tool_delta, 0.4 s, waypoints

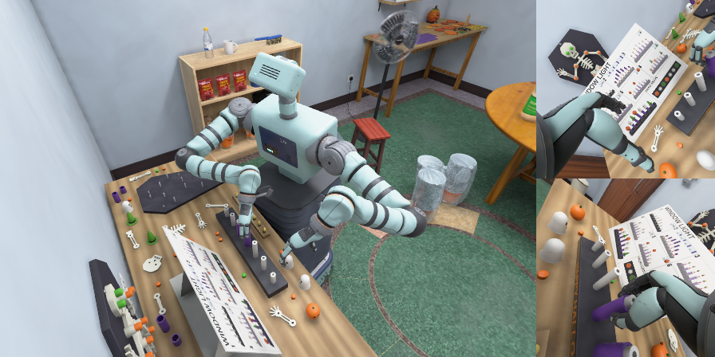R -93 853 703, -4 100 -1, -22 -2 -98, 26, tips 13 20 104, 20 58 106, 6 59 105. L 74 706 497, 0 100 0, 93 0 38, 81, tips 13 10 103, 18 -89 104, 3 -90 105. Base. Camera 957, -1 65 76, 100 2 0

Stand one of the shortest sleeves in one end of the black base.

R494500472502503501516t500492500i500509500m500508500 L500500500500500500500 B500500500
